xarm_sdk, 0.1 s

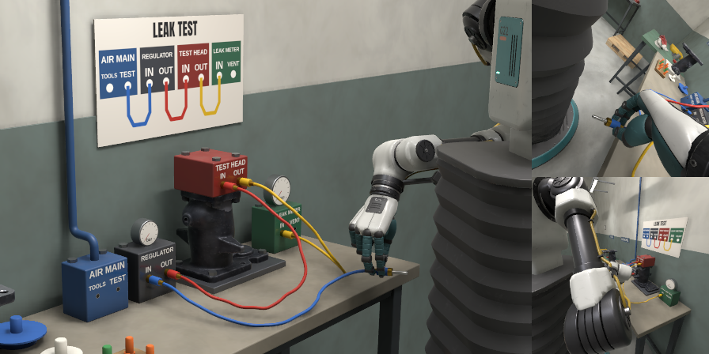R 201 -214 864, -2 1 -100, 66 75 -1, 7, tips 13 35 124, 25 56 126, 6 57 125, -10 43 56, -22 42 51. Base. Camera 711 1327 1411, -18 -96 -22, -98 18 1
arm.set_servo_cartesian([200.8, -214.0, 863.9, -179.4, -1.3, 138.8])
arm.set_gripper_position(62)
arm.move_thumb(13.3, 34.6, 124.3)
arm.move_index(25.1, 56.5, 126.2)
arm.move_middle(5.7, 56.8, 125.4)
arm.move_ring(-9.9, 43.4, 55.7)
arm.move_little(-21.7, 41.9, 50.8)
base.move(0.0, 0.0, 0.0)

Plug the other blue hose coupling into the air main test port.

arm.set_servo_cartesian([199.6, -215.9, 864.0, -179.4, -1.3, 138.8])
arm.set_gripper_position(0)
arm.move_thumb(21.8, 83.5, 94.4)
arm.move_index(17.6, 30.1, 112.8)
arm.move_middle(4.7, 32.6, 110.9)
arm.move_ring(-10.0, 42.8, 55.9)
arm.move_little(-21.3, 41.9, 50.8)
base.move(14.0, 12.1, 0.0)
